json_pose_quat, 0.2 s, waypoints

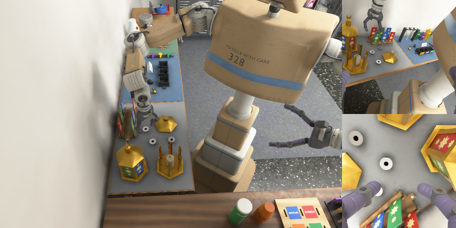R 400 -336 193, 1 1 -100, 98 -20 1, 48, tips 0 -32 146, 0 32 147. L 291 184 457, -11 -93 -36, -92 -4 39, 126, tips 0 75 146, 0 -74 147. Base. Camera 886 114 1074, -54 -35 -77, -53 85 0
{"right": {"position": [0.400, -0.336, 0.193], "rotation": [0.002, 0.775, 0.632, 0.006], "gripper": 0.048, "thumb": [0.000, -0.032, 0.146], "index": [0.000, 0.032, 0.147]}, "left": {"position": [0.291, 0.184, 0.457], "rotation": [0.495, 0.667, -0.483, 0.278], "gripper": 0.126, "thumb": [0.000, 0.075, 0.146], "index": [0.000, -0.074, 0.147]}, "base": [0.000, 0.000, 0.000]}

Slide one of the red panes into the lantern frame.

{"right": {"position": [0.400, -0.336, 0.180]}, "left": {"position": [0.291, 0.184, 0.444], "rotation": [0.494, 0.667, -0.483, 0.278]}}
